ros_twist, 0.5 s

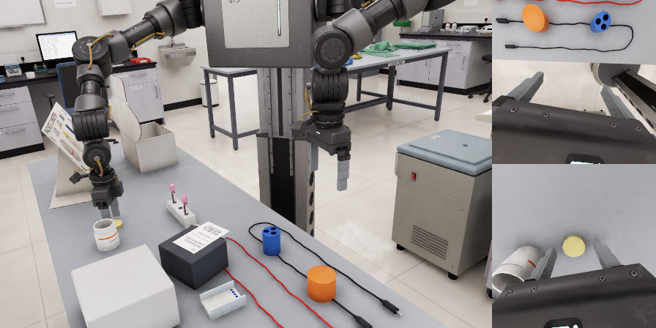R 553 -303 25, -1 0 -100, -88 -48 0, 70. L 459 301 203, 0 0 -100, -70 -71 0, 110. Base. Camera 1265 486 580, -83 -40 -38, -41 91 -6

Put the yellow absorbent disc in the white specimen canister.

right_twist: {linear: {x: 0.000, y: 0.000, z: -0.005}, angular: {x: 0.00, y: 0.00, z: 0.00}}
right_gripper: {position: 0.070}
left_twist: {linear: {x: 0.000, y: 0.000, z: 0.000}, angular: {x: 0.00, y: 0.00, z: 0.00}}
left_gripper: {position: 0.110}
cmd_vel: {linear: {x: 0.000, y: 0.000}, angular: {z: 0.000}}
